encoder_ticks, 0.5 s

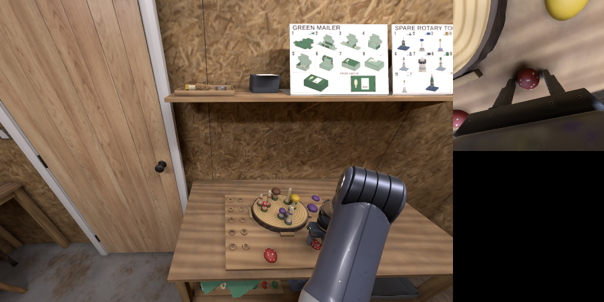R joints 37 50 87 0 44 -32, 434 -278 34, 0 1 -100, -9 -100 0, 60. Torso joints 508. Base. Camera 32 151 760, 87 -1 -49, -1 -100 0
2465,2611,3038,2049,2546,1688,60,508,0,0,2048

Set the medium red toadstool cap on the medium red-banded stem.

2464,2615,3038,2049,2543,1689,20,508,0,0,2048
